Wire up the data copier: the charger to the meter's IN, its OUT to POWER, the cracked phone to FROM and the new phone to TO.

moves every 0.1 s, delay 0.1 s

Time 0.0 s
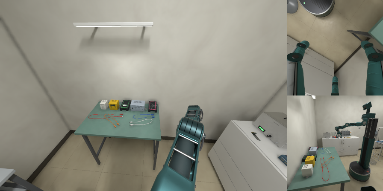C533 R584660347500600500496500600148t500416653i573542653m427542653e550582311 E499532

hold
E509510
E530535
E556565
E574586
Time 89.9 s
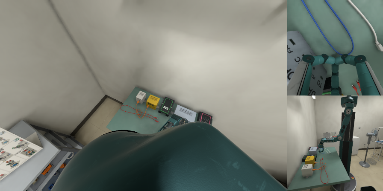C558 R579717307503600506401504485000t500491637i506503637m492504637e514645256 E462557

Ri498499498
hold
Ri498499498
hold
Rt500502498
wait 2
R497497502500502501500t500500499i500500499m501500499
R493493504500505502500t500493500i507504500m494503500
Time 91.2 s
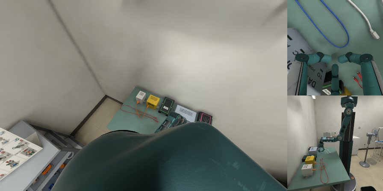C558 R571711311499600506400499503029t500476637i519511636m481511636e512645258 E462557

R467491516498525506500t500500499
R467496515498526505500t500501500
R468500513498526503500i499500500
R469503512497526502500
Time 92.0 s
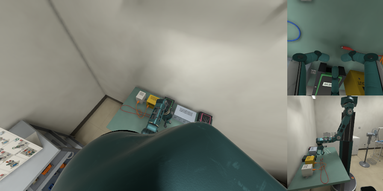C558 R545712321497600503429496570033t500476636i522513636m479512637e510641273 E462557

R485516504497514498500
R491511502499509498500
hold
R499502500
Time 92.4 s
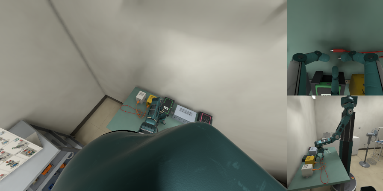C558 R539718322500600500443500582032t500476636i522512636m479512637e510639278 E462557

R500500500500500501500
hold
hold
hold
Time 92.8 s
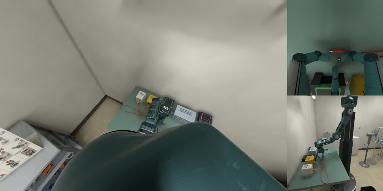C558 R539718322499600500443500582032t500476636i522512636m479512637e510638278 E462557

hold
R499502497
R497504494500499499500
R495508492
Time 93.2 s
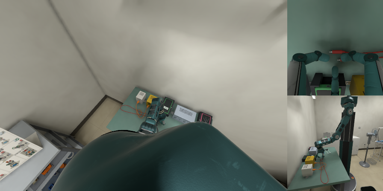C558 R539719321500600500443500582032t500476636i522512636m479512637e510639277 E462557

R494510492
R495511493500499500500
R497510495
R499509498
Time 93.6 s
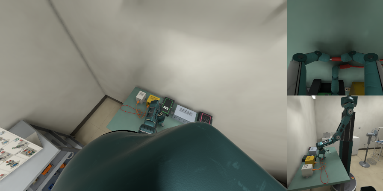C558 R537723319500600500442500581032t500476636i522512636m479512637e509640275 E462557

R500508500
R500505501
R500503500
hold
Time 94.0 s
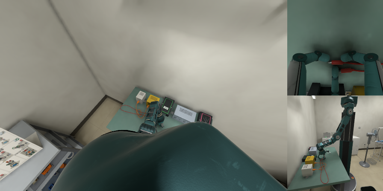C558 R537726319500600500442500581032t500476636i522512636m479512636e509640276 E462557

R499502499500500500500
Rt500502500i498499500m502499500
Rt500504500i496498500m504498500
hold
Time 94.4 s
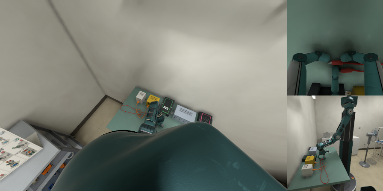C558 R537726319500600500442500581028t500478636i520512636m481511636e509640276 E462557

Rt500503501i496498501m504498501
Rt500503501i497498501m504498501
Rt500503501i497498501
Rt500503500i496498500m504498500
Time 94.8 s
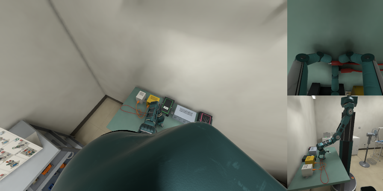C558 R537725319500600500442500581019t500482636i516509636m485508636e509640276 E462557

Rt500504500i496498500m504498500
Rt500504500i500500501m500500501
Rt500501500i501501500m499501500
Rt500500499i498499498m503499498
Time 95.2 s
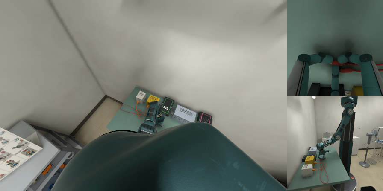C558 R537725319500600500442500581015t500485636i514508636m486508636e509640276 E462557

Rt500501498i495497497m506497497
R500502500
Rt500502499
hold
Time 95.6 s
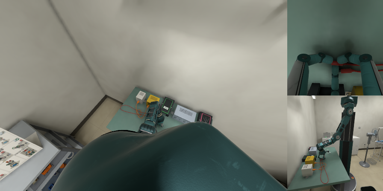C558 R537726319500600500442500581013t500485635i513507635m488507635e509640276 E462557

hold
hold
hold
R500500499
R500499499
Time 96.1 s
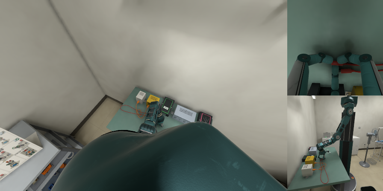C558 R537726319500600500442500581013t500485635i513507635m487507636e509640276 E462557

R500497497500498500500
R499496493500495500500m505497497
R498496487500490500500
R498496482500485500500
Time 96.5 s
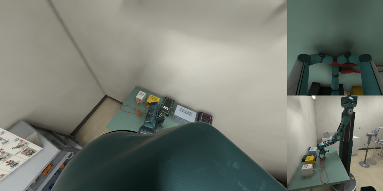C558 R537724316500600500436500577013t500485635i512507635m487507636e507642270 E462557

R498498479500483500500
R498501480500484500500i497499499
R499504485500488500500
R499505491500492500500
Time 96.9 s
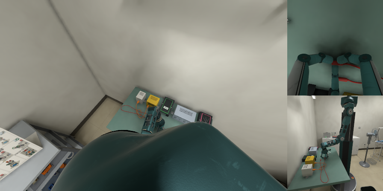C558 R536724308500600500421500561013t500485635i512507635m487507636e504646259 E462557

R500505496
R500504499
hold
hold
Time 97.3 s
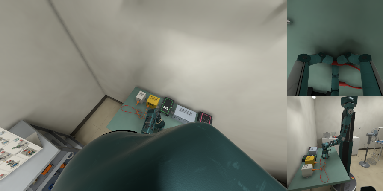C558 R536726307500600500419500558012t500485635i512507635m487507636e503646258 E462557

R500501500500500500500i498499499m504498498
Rt500501500i499500500m501499500
Rt500499500i501500500m499500500
Rt500498500i501501500
Rt500497500i502501500m498501500
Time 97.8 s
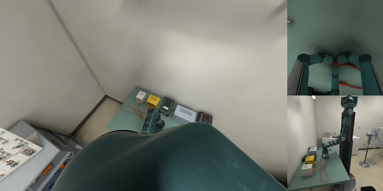C558 R536726307500600500418500558014t500484635i513508635m487508636e503646258 E462557

Rt500497500i503501500m498501500
Rt500494500i506503500m494503500
Rt500491501i508505501m492505501
Rt500491502i509505502m491505502
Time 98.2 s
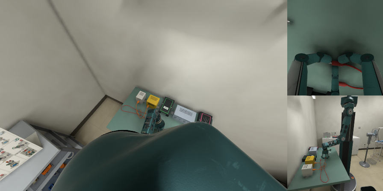C558 R536726307500600500418500558025t500478635i518510635m482510635e503646258 E462557

Rt500493502i507504502m493504502
Rm495503502
R500499500i503502501
R500496500t500500501i501501501m499501501
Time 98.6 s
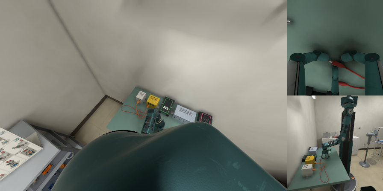C558 R536725307500600500418500558038t500472637i524514636m476514637e503646258 E462557

R500491500t500504499i498499499m502499499
R501484500500501500500t500507498i495497498m505497497
R504477499502503499500t500506498i494497497m506497497
R506472499504506499500t500503501i497498501m503498501
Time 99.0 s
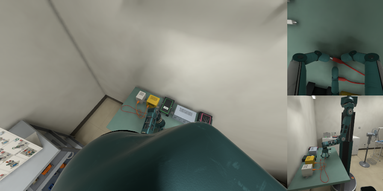C558 R537719307501600501420500560029t500478635i520512635m480512635e503647255 E462557

R502472499505509500500t500502501i497498501m502499501
R497476502506511501500m503499502
R490490506504514503500t500503500i496498500m504498500
R487504511502518504500t500499500i499500500m501500500
